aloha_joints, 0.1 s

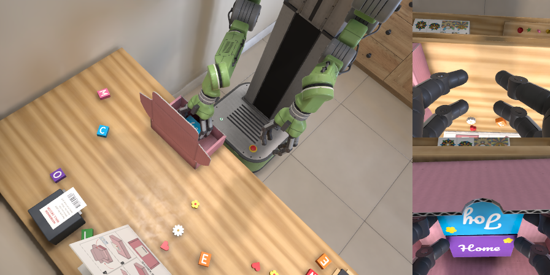R joints -25 -3 51 50 18 -91 -39, 587 -3 41, 40 1 -92, -3 100 0, 87, tips 19 -52 146, 18 51 147, -18 44 146, -18 -44 147. L joints 11 -36 86 71 50 -130 -51, 487 262 190, 31 1 -95, -2 100 0, 28, tips 18 22 147, 18 -22 146, -18 -22 146, -18 22 146. Torso joints 752. Base. Camera 1057 356 1140, -39 -24 -89, -70 70 13
[0.187, -0.622, 1.500, 1.241, 0.876, -2.275, -0.895, 0.22, 0.018, 0.022, 0.147, 0.018, -0.022, 0.146, -0.018, -0.022, 0.146, -0.018, 0.022, 0.146, -0.440, -0.053, 0.894, 0.873, 0.308, -1.591, -0.676, 0.69, 0.019, -0.052, 0.146, 0.018, 0.051, 0.147, -0.018, 0.044, 0.146, -0.018, -0.044, 0.147, 0.752, 0.000, 0.000, 0.000]

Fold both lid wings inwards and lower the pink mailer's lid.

[0.187, -0.622, 1.501, 1.241, 0.876, -2.275, -0.895, 0.22, 0.018, 0.022, 0.146, 0.018, -0.022, 0.146, -0.018, -0.022, 0.147, -0.018, 0.022, 0.146, -0.440, -0.054, 0.895, 0.873, 0.308, -1.592, -0.676, 0.77, 0.019, -0.055, 0.146, 0.018, 0.056, 0.147, -0.018, 0.055, 0.146, -0.018, -0.055, 0.147, 0.752, 0.000, 0.000, 0.000]
